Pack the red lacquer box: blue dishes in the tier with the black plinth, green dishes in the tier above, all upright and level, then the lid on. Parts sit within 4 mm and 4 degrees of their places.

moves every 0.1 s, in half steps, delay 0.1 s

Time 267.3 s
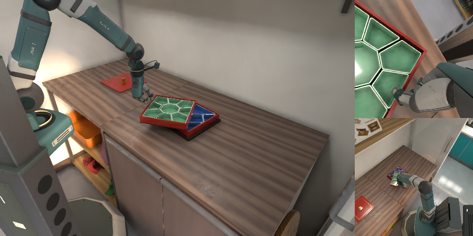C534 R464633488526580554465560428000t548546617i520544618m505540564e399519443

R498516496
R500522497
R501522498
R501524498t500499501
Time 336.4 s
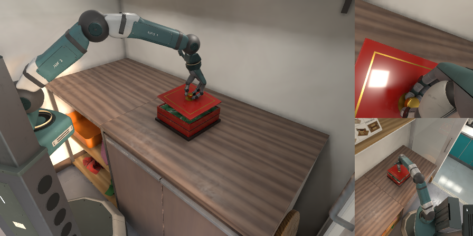C534 R515624481457590493588543521014t516531624i521558625m504563626e432544446

R499520502
R499514502500500500500
R499514502
R499514502
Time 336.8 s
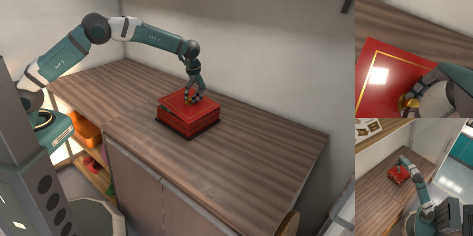C534 R515629482457590492587544521014t516531624i521558625m504562626e433545446

R499516502
R499514502
R497514503
R497510503
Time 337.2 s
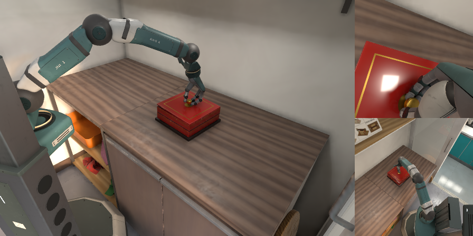C534 R515633482457590492587544521015t516530625i521558625m503561625e434546447

hold
Rt499519493i499491497m501492497
hold
R500498500500500500500
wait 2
R500500500
Rt498517495i499493498m501493498
Rt499507498i500497499m501497499
R500500500t500499500i500501500m500501500
